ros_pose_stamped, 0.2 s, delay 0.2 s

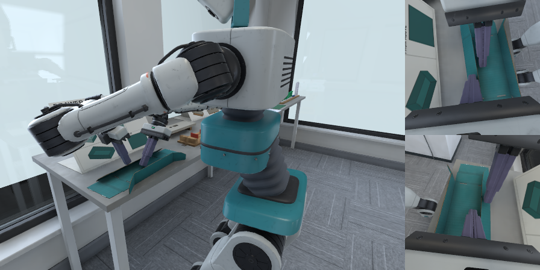R 450 9 18, 5 58 -81, 100 -8 0, 0. L 492 56 39, -2 -35 -94, -100 7 0, 0. Base. Camera -146 607 415, 44 -84 -32, -88 -47 0
right_pose: {position: {x: 0.4499, y: 0.0086, z: 0.0183}, orientation: {x: -0.699, y: -0.646, z: -0.226, w: 0.205}}
right_gripper: {position: 0.0000}
left_pose: {position: {x: 0.4918, y: 0.0561, z: 0.0395}, orientation: {x: 0.672, y: -0.718, z: 0.124, w: 0.130}}
left_gripper: {position: 0.0000}
base: {forward: 0.0000, left: 0.0000, turn_left: 0.000}

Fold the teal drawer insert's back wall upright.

right_pose: {position: {x: 0.4500, y: 0.0077, z: 0.0083}, orientation: {x: -0.702, y: -0.646, z: -0.220, w: 0.203}}
right_gripper: {position: 0.0050}
left_pose: {position: {x: 0.4898, y: 0.0573, z: 0.0203}, orientation: {x: 0.673, y: -0.718, z: 0.118, w: 0.131}}
